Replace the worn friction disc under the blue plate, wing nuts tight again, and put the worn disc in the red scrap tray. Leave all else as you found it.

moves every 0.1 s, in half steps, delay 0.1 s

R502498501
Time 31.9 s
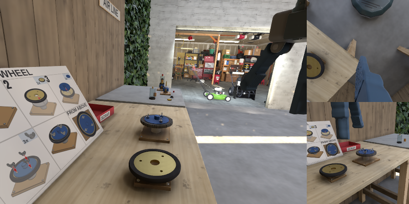C513 R560517317500600500530500405090e629389333

E504490
E514465
E527432
E539401
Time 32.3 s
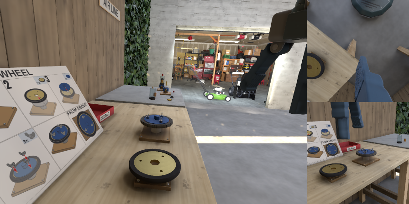C513 R560517317500600500530500404090e629389333

E546383
E546384
E538404
E525438
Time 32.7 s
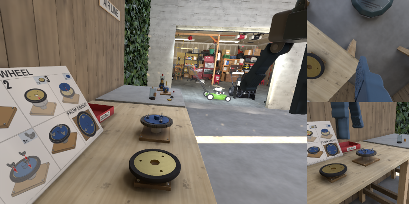C513 R560517317500600500530500404090e629389333

hold
hold
hold
hold
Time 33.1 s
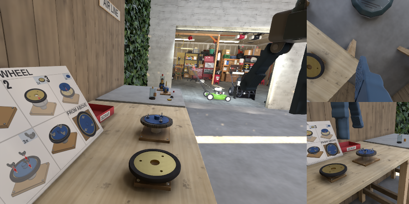C513 R560517317500600500530500404090e629389333

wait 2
E500501
E500512
E500529
E500540
E500534
